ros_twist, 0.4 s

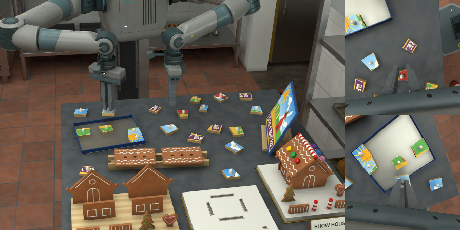R 528 -271 73, 0 1 -100, -73 -68 0, 11. L 553 -25 63, 1 -1 -100, -97 26 -1, 22. Base. Camera 2128 -719 1048, -78 35 -52, 39 92 3

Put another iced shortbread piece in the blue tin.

right_twist: {linear: {x: 0.144, y: -0.180, z: -0.003}, angular: {x: 0.01, y: 0.00, z: -1.88}}
right_gripper: {position: 0.008}
left_twist: {linear: {x: -0.097, y: 0.213, z: -0.003}, angular: {x: 0.00, y: 0.02, z: -0.07}}
left_gripper: {position: 0.022}
cmd_vel: {linear: {x: 0.000, y: 0.000}, angular: {z: 0.000}}
